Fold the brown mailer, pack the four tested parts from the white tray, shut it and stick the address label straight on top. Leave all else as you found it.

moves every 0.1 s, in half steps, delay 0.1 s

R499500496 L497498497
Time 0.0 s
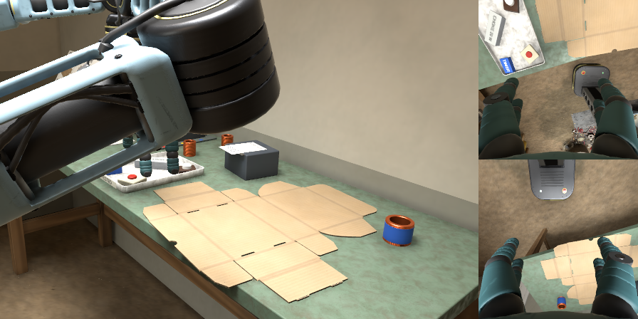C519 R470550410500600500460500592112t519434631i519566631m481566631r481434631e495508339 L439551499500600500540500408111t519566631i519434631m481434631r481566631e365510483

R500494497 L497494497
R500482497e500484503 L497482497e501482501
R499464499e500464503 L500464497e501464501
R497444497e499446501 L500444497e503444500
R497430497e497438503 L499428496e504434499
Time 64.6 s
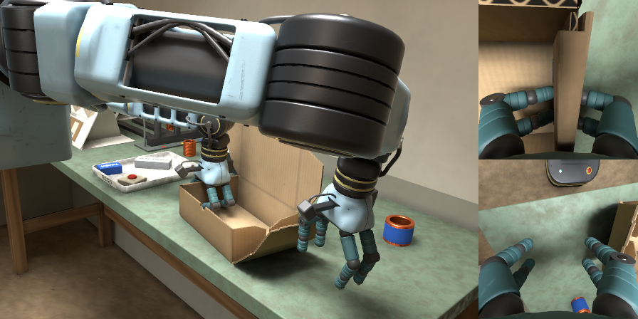C519 R540593410489598517448480583070t518458627i519545630m481544629r481456629e517512334 L488612494495600506448492585005t519510607i519489605m481489605r481510604e418546511

R467508550517500510500i500485483m500485484r500515484
R463486555517500510500t500505494m500495493r500505493
R461474561519500511500t500502497i500495494m500495494r500505494
R459470564522500514500t500501499i500501500m500499499r500501499
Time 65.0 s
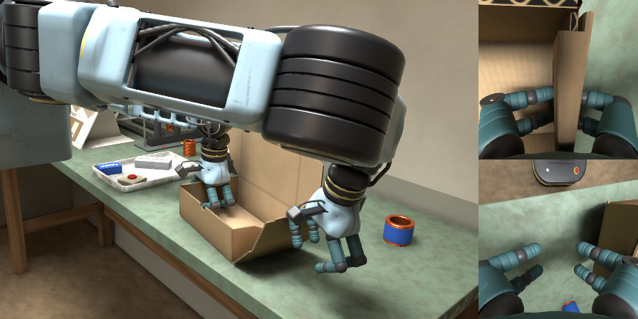C519 R536594417484595526450470581042t519471613i519529614m481531615r481469615e518514336 L488612494495600506448492585005t519510607i519489605m481489605r481510604e418546511

R458476566524500515500t500505498i500496500m500493497r500507497
R457482567526500516500t500508496i500489496m500487494r500512494
R457488567526500516500t500508496i500486494m500486493r500514493
R455494569527500517500t500496501i500502498m500503500r500497500e508514523
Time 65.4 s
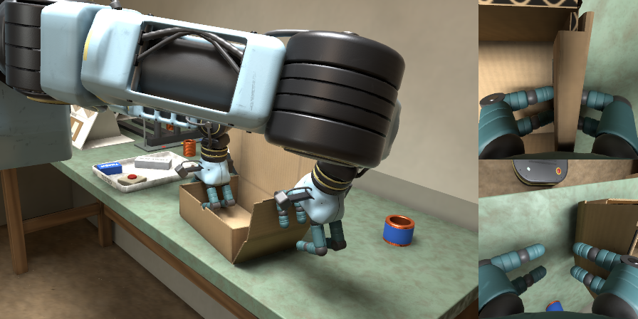C519 R529591427477590537453457577030t519478610i519524612m481522611r481478611e519515338 L488612494495600506448492585005t519510607i519489605m481489605r481510604e418546511

R455500569526500516500e509516526
R455508569526500516500i500508502m500510504e509520531
R457512567526500516500m500506501
R458516566522500514500m500504501
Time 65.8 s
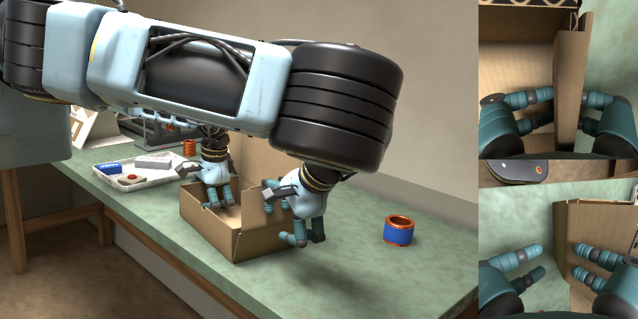C519 R523591438470582548457443570038t519473612i519527612m481527612r481474612e520517342 L488612494495600506448492585005t519510607i519489605m481489605r481510604e418546511

R463518555506500502500
R469518544487500491500
R476518534471500482500
R479518529463500476500m500503501
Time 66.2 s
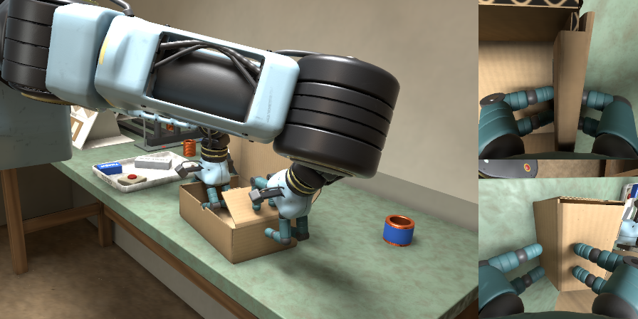C519 R518593446468580550458440568038t519473612i519527612m481527612r481473612e522520348 L488612494495600507448492585005t519510607i519489605m481489605r481510604e418546511

R485522521460500474500e517468586
R491524513458500472500i500502501 Lm500502499
R497524508457502471500m500503501
R500526503457502471500m500503501
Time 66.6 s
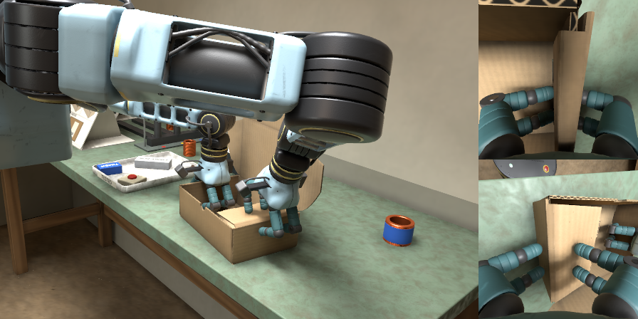C519 R516597449479592533451461578039t519473612i519528612m481528612r481473612e524516359 L488612494495600506448492585005t519510607i519489605m481489605r481510604e418546511

R499530502457502471500
R500534500458500472500
R500538500461500475500
R500540500468500479500
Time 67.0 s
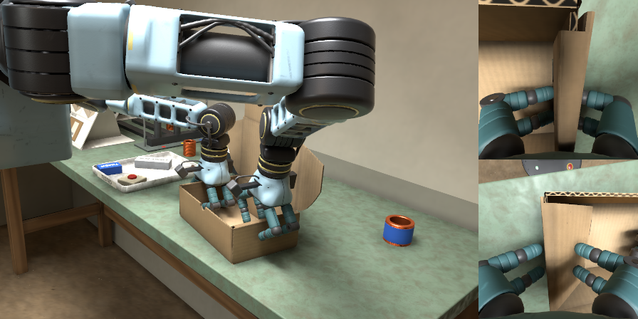C519 R516602449492599512448486584039t519473612i519528612m481528613r481473612e525513372 L488612494495600506448492585005t519510607i519489605m481489605r481510604e418546511

R500532500479500485500 Lr500496498
hold
hold
hold
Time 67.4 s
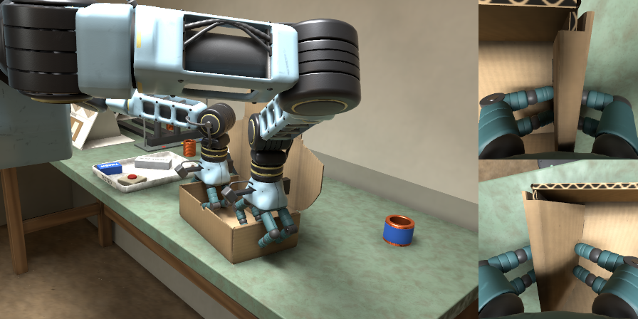C519 R516606449500600501447499585039t519473612i519528612m481529613r481473612e523514381 L488612494495600506448492585005t519510607i519489605m481489605r481510604e418546511

Rm500501499
hold
R500502497t500503498m500501500r500503498 Lt500498499
R500506497m500501500
R501512496t500503498i500500501r500503498e499502509
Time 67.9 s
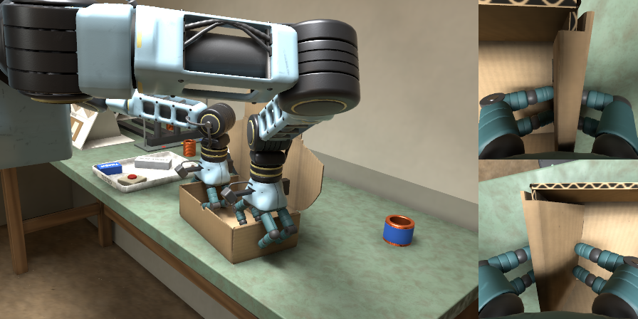C519 R516606448500600500447500585039t519473611i519528612m481528612r481473612e523514381 L488612494495600506448492585005t519510607i519489605m481489605r481510604e418546511

R502518494t500503499i500499500r500503498
R502522494t500503499i500499500r500503499
R502520494t500504500i500500499r500504500
R502518494t500505500r500505500
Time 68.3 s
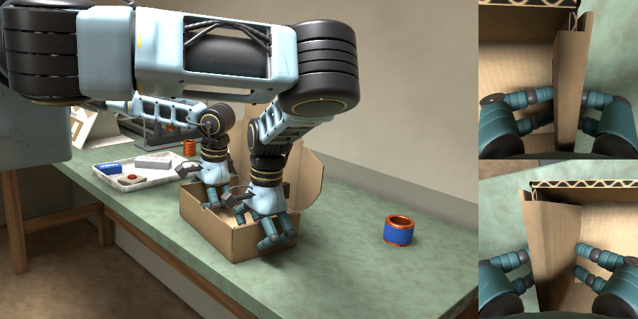C519 R517608448500600500447500585035t519477609i519528612m481528612r481476609e523515382 L488612494495600506448492585005t519510607i519488605m481489605r481510604e418547512

R503514492t500505500r500505500
R503510492t500499500i500501501r500505500
R503506492t500504497i500491496m500491496r500506496
Rt500508494i500483492m500483492r500512491
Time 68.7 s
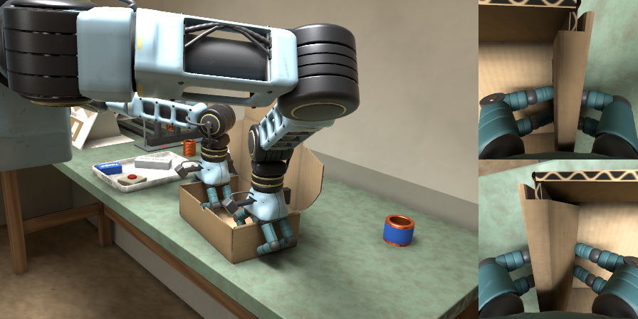C519 R517611447500600500447500585030t519481609i519527612m481528612r481481609e523516382 L488612494495600506448492585005t519510607i519488605m481489605r481510604e418547512

R503502492t500512491i500478486m500477486r500516486
R503500492498500499500i500481488m500482489r500514488
R503498492491500496500t500507495i500486491m500486492r500512491 Lt500499499
R501498496485500494500i500494498m500494498r500509495
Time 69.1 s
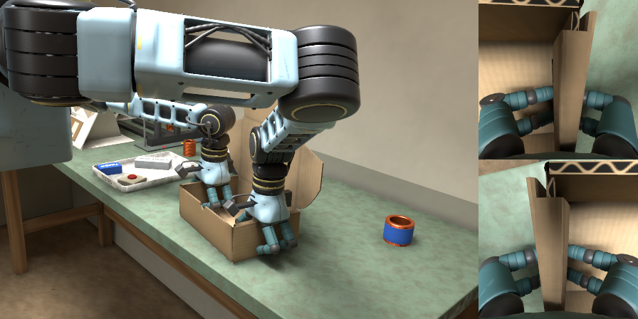C519 R518611446500600500448500585010t519488606i519514606m481514606r481488604e523516381 L488612494495600506448492585005t519510607i519488605m481489605r481510604e418547512

R500498497485500494500t500511494i500494496m500494495r500514493
R498500499m500494496r500514493 L498504499
R499502502i500493496
R499504502t500508495i500492495m500493495
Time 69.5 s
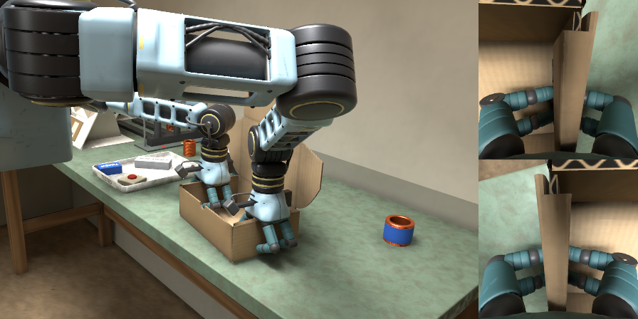C519 R518611445503600494448507585003t519492605i519512605m481512605r481493604e522516384 L488612494495600506448492585005t519510607i519488605m481489605r481510604e418547512

R496508502
R496510502r500512491
R496510502t500507494
R496512502
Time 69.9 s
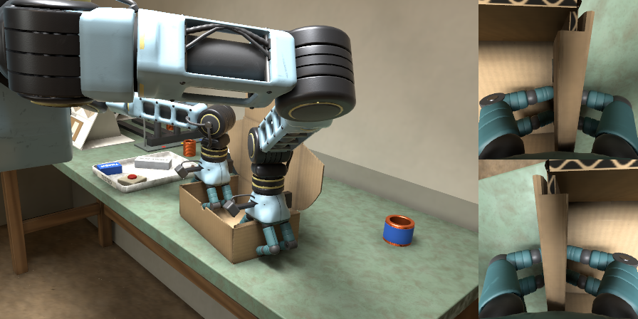C519 R518612445503600493448507585003t519493606i519513605m481513605r481493605e522516384 L488612494495600507448492585005t519510607i519488605m481489605r481510604e418547512

R496514502
R496516502
R496516502497498500500t500507493i500492496m500493496
Rt500506496i500490493m500491493
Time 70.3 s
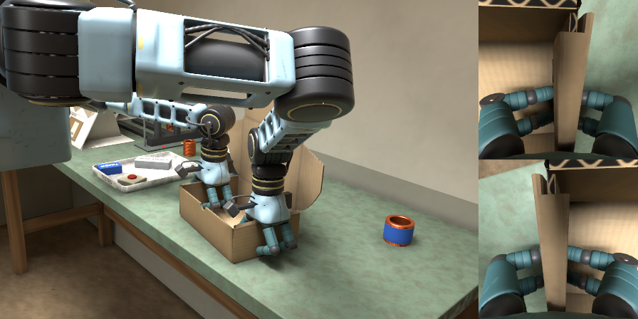C519 R518612445503600493448507585003t519493605i519513605m481513605r481494605e522517384 L488612494495600507448492585005t519510607i519488605m481489605r481510604e418547511

hold
hold
R496518502i500492495m500493495r500510494
R496522502t500504498i500495497m500496497r500507496
R496526502t500502499i500497499m500498499r500505498
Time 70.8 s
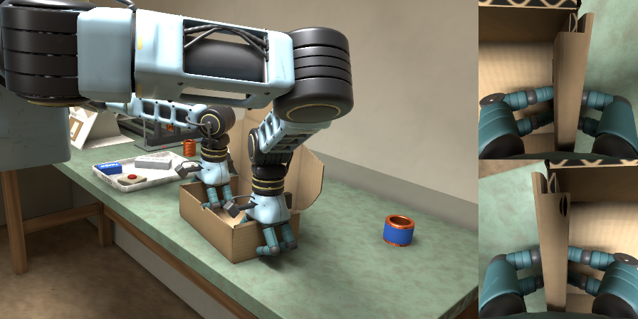C519 R518612445503600493448507585003t519493605i519513604m481513604r481494604e522517384 L488612494495600507448492585005t519510607i519488605m481489605r481510604e418547511

R496528502t500501500i500498500m500499500r500504499
Rt500501501i500499501m500500501r500503500
Rt500501501i500500501m500501501r500503500
Rm500501501r500503500
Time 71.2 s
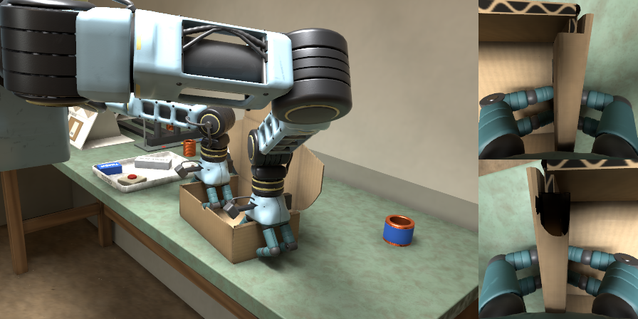C519 R518613445503600494448507585005t519492606i519513605m481514605r481492605e522517384 L488612494495600506448492585005t519510607i519488605m481489605r481510604e418547511

Rt500501500i500501501m500501501r500502500
hold
Rm500501501
Rt500501500
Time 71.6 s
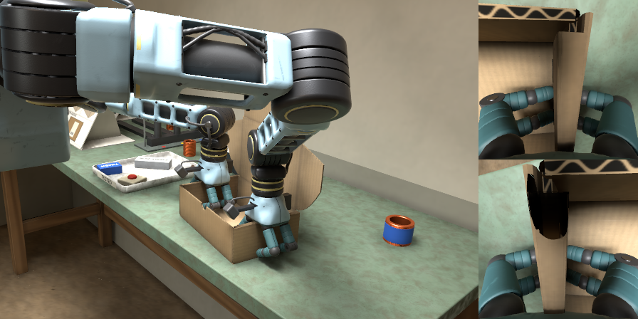C519 R518613445503600494448507585006t519492607i519514606m481515606r481492606e522518385 L488612494495600507447492585005t519510607i519488605m481489605r481510604e418547511

Rr500501500 L501506498t500499500i500501500m500501500r500498499
R496522499t500500499r500501500 L502512494t500499500i500501500m500501500r500499500
R497520498t500498500i500502500m500502500r500498500 L503516492t500502500i500498500m500498500r500502500
R497518498t500496500i500504500m500504500r500496500 L503522492t500504500i500496500m500496500r500504500
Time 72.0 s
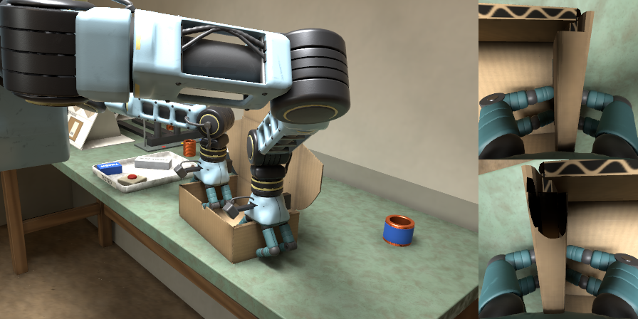C519 R518613445503600494447507585007t519491607i519515606m481515606r481491606e522518385 L487612495495600506447492585006t519510607i519488605m481489605r481511605e418547511

R497514498t500488501i500508502m500508502r500488501 L503518492t500511500i500490501m500490501r500509501
R497504498t500482503i500510505m500510505r500482503 L502508494t500516503i500488505m500487505r500515505
R498496499t500487503i500508504m500507504r500486504 L501496496t500514503m500490505r500516506
R498486499i500507504m500507505r500492503 L498484499t500506503i500491505m500491505r500510505
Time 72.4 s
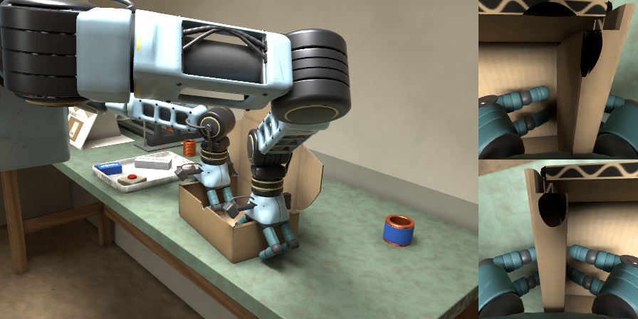C519 R518613445503600493447507585027t519477609i519521607m481521607r481479608e522518385 L488613493495600506448492585026t519524609i519481606m481481606r481521607e418547511

R497472500t500499501i500507504m500508505 L498468499i500491505m500491505r500503502
R497448500i500506504m500508505e503468495 L498448499i500491505m500492505r500501501
R497426498i500502501m500504502e506456485 L497426498i500496502m500496502
R495410497i500500499m500500499e507450483 L497410498i500500499m500499500
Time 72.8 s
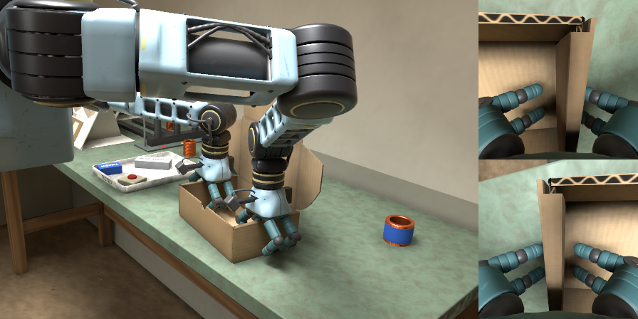C519 R518609446503600492447508585037t519474610i519527612m481528612r481474610e522516384 L488609494494600506448492585037t519526611i519473612m481473611r481527611e418546512

R497404498i500499499m500498498e504450481 L498404499i500501499m500501499e505476511
R498402499e504450481 L498402499i500501499e511464515
R500416500e502458484 L500414500
R498442499 L497440500
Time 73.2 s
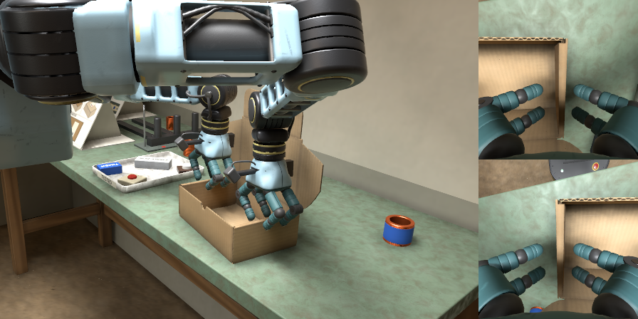C519 R518594445503600493447508585036t519474610i519527611m481526611r481474610e523508381 L488594494495600506448492585037t519526611i519473611m481474611r481527611e418542514

hold
hold
L498496499
hold
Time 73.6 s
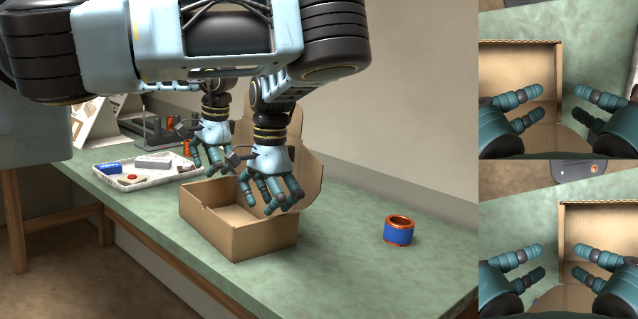C519 R518589445503600492447508585036t519474610i519527611m481526611r481474610e523504379 L488589494495600506448492585036t519526611i519473611m481474611r481527611e419539516

hold
Lt500501502i500499502m500499502r500501502
Lt500509510i500491510m500491510r500509510
Lt500522518i500477518m500477518r500523518
Lt500530518i500469518m500469518r500531518
Lt500529510i500473512m500473512r500526512
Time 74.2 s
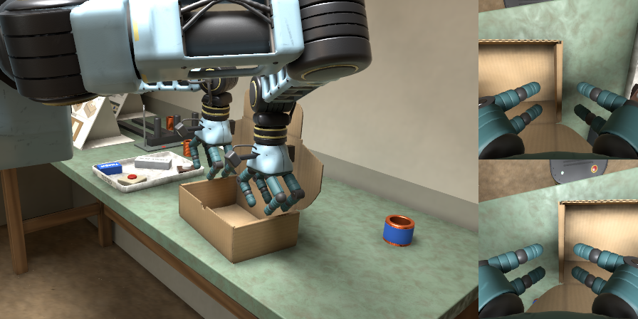C519 R518589445503600492447508585036t519474610i519527611m481526611r481474610e523504379 L488589494494600506448492585055t518536621i519465620m481465620r481535620e419539516

Li500480504m500479504r500520504
Lt500509499r500511500
R498498499
Lt500501500
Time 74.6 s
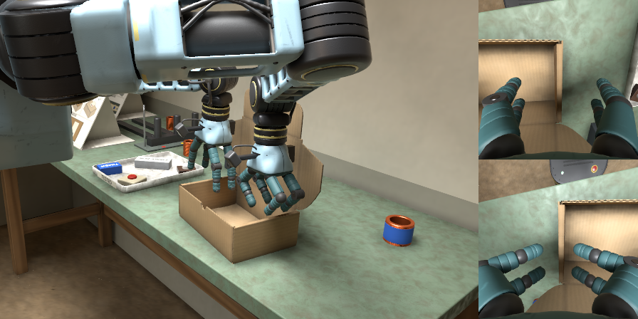C519 R518589445503600492447508585036t519474610i519527611m481526611r481474610e523504379 L488589494494600506448492585111t518565631i519436631m481435631r481564632e419539516

Rt500498502i500501502m500501502r500498502 Li500499500
Rt500491511i500509511m500509511r500491511
Rt500478519i500523519m500523519r500477519
Rt500470518i500531518m500531518r500469518
Rt500471509i500526511m500527511r500473511
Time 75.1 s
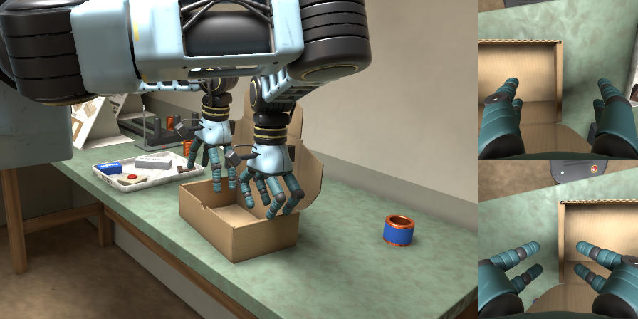C519 R518589445503600492447508585055t519464622i519535621m481535621r481465620e523504379 L488589494494600506448492585111t518566631i519434631m481433631r481566631e419539516

Ri500520503m500521503r500479503
Rt500491500m500511500
Rr500494500
hold
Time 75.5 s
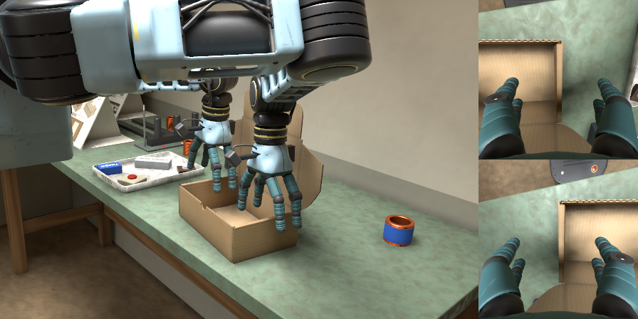C519 R518589445503600492447508585112t519435631i519564631m481564631r481436631e523504379 L488589494494600506448492585111t518566631i519434631m481433631r481566631e419539516

R495494497t500512500i500489500m500488500r500513500 L488486499500502500500t500489500i500511500m500511500r500489500
R490480493i500488500r500513500 L467456498t500488500i500512500m500513500r500488500
R485466487500498500500t500511500i500489500m500488500r500511500 L439438513498506499500t500489500i500511500r500489500
R484456478502496501500t500510499i500490499m500489499r500511499 L413444546498508499500t500489499i500510499m500510499r500490499
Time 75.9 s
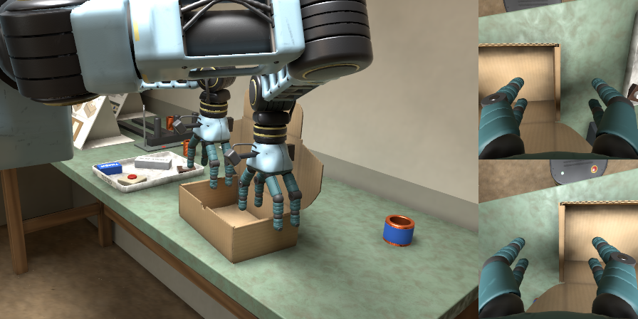C519 R518588445503600492447508585095t519445631i519556632m481556631r481444631e523504379 L486586494495600506448492585096t518556631i519443632m481443632r481556632e418538516

R488454472502490501500t500511500i500489500m500488500r500511500 L395462577497512498500t500489500i500511500m500511500r500489500
R498458464503484502500t500511500i500489500m500488500r500512500 L388480602497516498500t500489500i500511500m500512500r500489500
R509464457503478502500t500512500i500488500m500488500r500512500 L385490612496516499500t500488500i500511500m500512500r500488500
R518472454503476502500t500511500i500489500m500488500r500512500 L384494616496518499500t500495500i500511500m500511500r500489500
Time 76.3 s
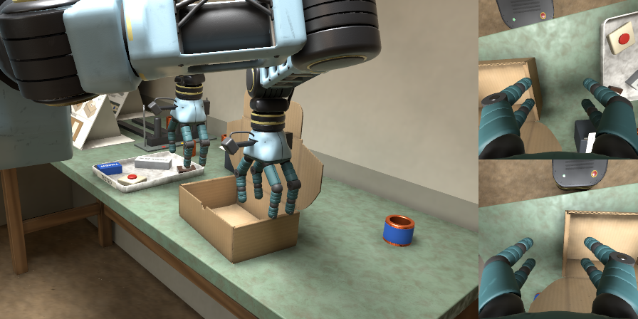C519 R516581441503600494443507582071t519457631i519545631m481543631r481456631e524501374 L472580504497600505454494588072t519543631i519455631m481455631r481545631e404535524

R528478451503472502500t500512500i500489500m500488500r500512500 L386496615496518499500t500495500i500504500m500505500r500496500
R531484451505472503500t500512500i500488500m500488500r500512500e499496440 L386496615497518498500t500497500i500504500m500504500r500496500
R533486450505470503500t500507500i500488500m500490500r500511500e497498439 L387494616497516498500i500503500m500503500r500497500
R532486452505470503500t500506500i500495500m500495500r500505500e495496442 L386496618498516499500t500494499i500510499m500510499r500490499
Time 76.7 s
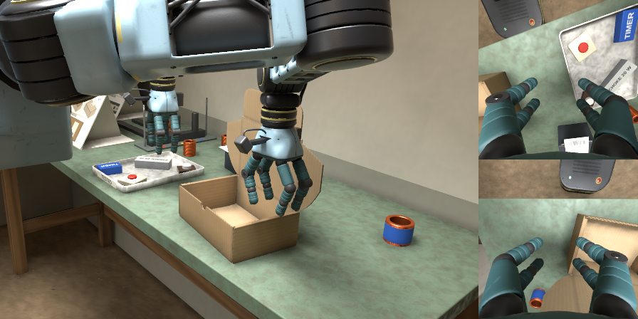C519 R520578434502600496432504573044t519472631i519532631m481530631r481470631e524500364 L455580522499600502462497593058t519536631i519462631m481463631r481537631e382529528

R532488452503470502500i500494500m500496500r500505500 L386494618498516499500t500498500i500502500m500503500r500497500
R533488450503470502500t500504499i500495499m500495499r500505499 L386496618498518499500t500501500m500499500r500501500
R530488458503474502500t500501500i500497500m500498500r500502500 L400496601498516499500
R519492470 L431496569
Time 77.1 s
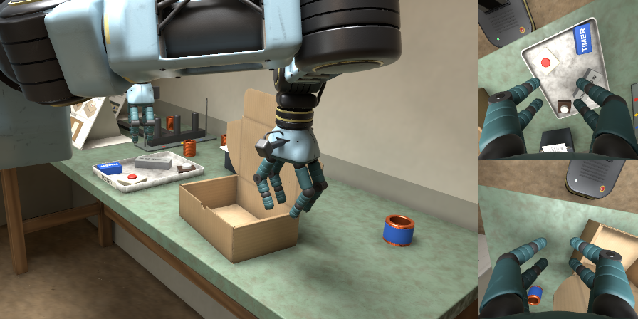C519 R525576427500600499421501561032t519476631i519524631m481524631r481476631e523499355 L438579540500600501470499595052t519534631i519466631m481466631r481534631e364520526

R510496483502490501500
hold
hold
hold
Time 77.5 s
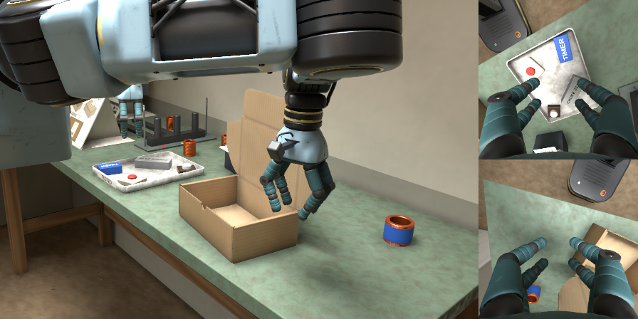C519 R527575424500600500418500557032t519476631i519524631m481524631r481476631e523500351 L432579546500600500474500596054t519535631i519465631m481465631r481535631e359515524

hold
R498498499
hold
hold
L501498496
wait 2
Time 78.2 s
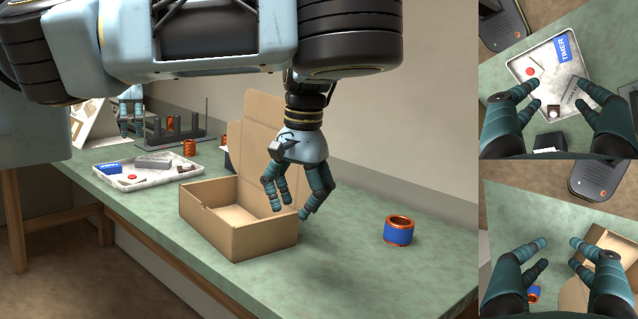C519 R527575425500600500417500557032t519476631i519524631m481524631r481476631e523500351 L432579546500600501474499596054t519535631i519465631m481465631r481535631e359515524

hold
hold
B497500496
B490501486
B483503476
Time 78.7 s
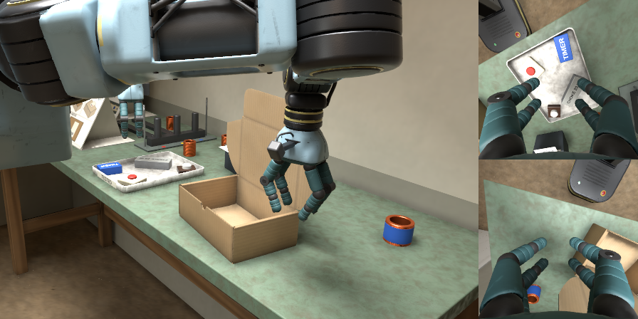C519 R527575424500600500418500557032t519476631i519524631m481524631r481476631e522500350 L432579546500600500474500597054t519535631i519465631m481465631r481535631e359515524

B482503476
R494496494501500498500 B489502487
hold
hold
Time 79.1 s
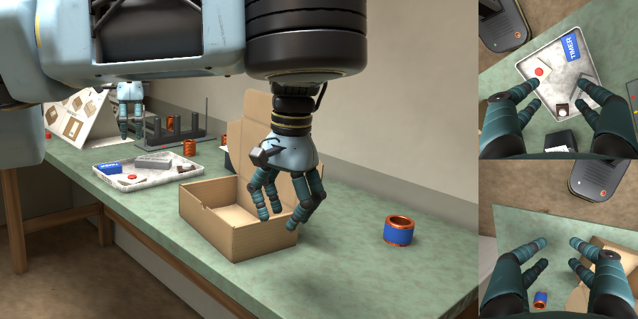C519 R521574414500600501421500561032t519476631i519524631m481524631r481476631e513500341 L433578540500600501479499598054t519535631i519465631m481465631r481535631e360515524

hold
hold
hold
hold
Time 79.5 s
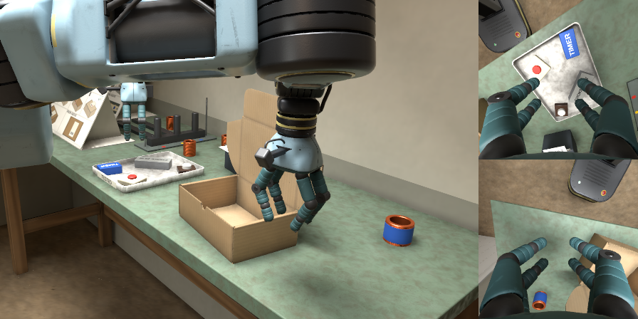C519 R523575415500600500421500561032t519476631i519524631m481524631r481476631e514500341 L435579542500600500479500598054t519535631i519465631m481465631r481535631e360516524

L497498498
hold
hold
hold
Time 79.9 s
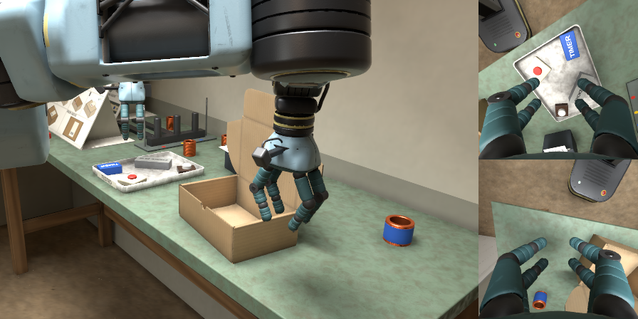C519 R523575415500600500421500561032t519476631i519524631m481524631r481476631e514500341 L434579542500600501479499598054t519536631i519465631m481465631r481535631e360515524

hold
L501502503500502500500t500499500m500501500r500499500
L517518530500514500500
L534540562500530500500
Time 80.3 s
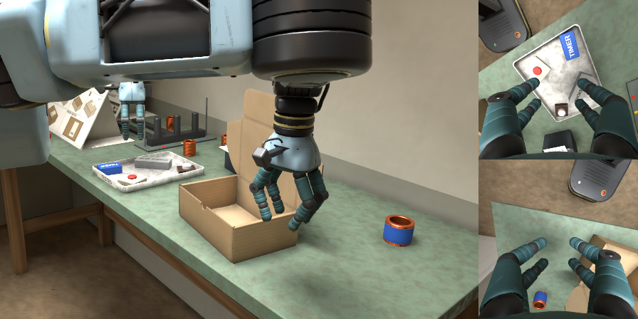C519 R523575415500600500421500561032t519476631i519524631m481524631r481476631e514500341 L434579542500600501480499598054t519535631i519465631m481465631r481535631e360515524

L549556588500540500500
L552566597500544500500
L544572580500538500500
L530572557501528498500
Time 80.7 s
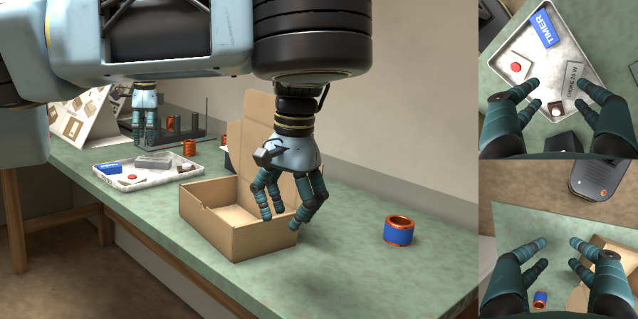C519 R523575415500600500421500561032t519476631i519524631m481524631r481476631e514500341 L441587555500600499498501600053t519535631i519465631m481465631r481535631e369522526

L517554532503518499500
L508532514
hold
hold
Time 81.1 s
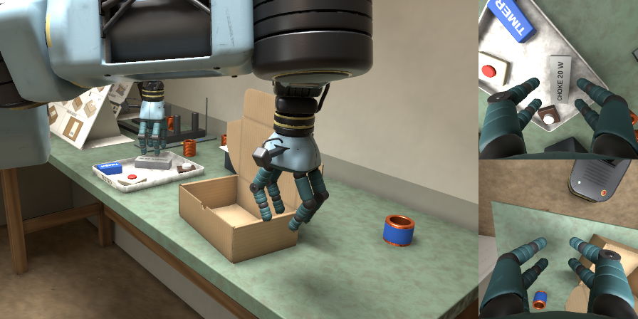C519 R523575415500600500421500561032t519476631i519524631m481524631r481476631e514500341 L444595560500600499508501600053t519535631i519465631m481465631r481535631e376527526

hold
hold
L496514500
L493528500
L491540499
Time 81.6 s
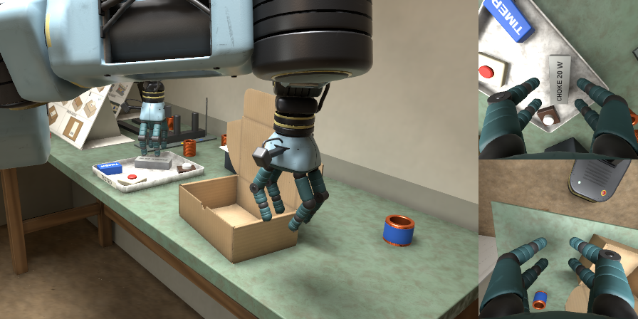C519 R523575415500600500421500561032t519476631i519524631m481524631r481476631e514500341 L444596560500600500509500600053t519535631i519465631m481465631r481535631e377528526

L494542498
L497542498
L498540499
L499528497
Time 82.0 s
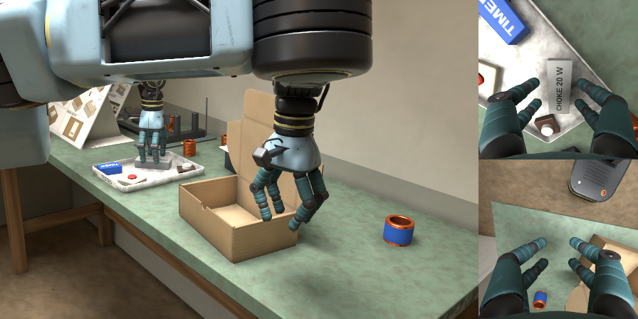C519 R523575415500600500421500561032t519476631i519524631m481524631r481476631e514500341 L443602561500600500509500600053t519535631i519465631m481465631r481535631e377530525

L499516497
hold
hold
hold
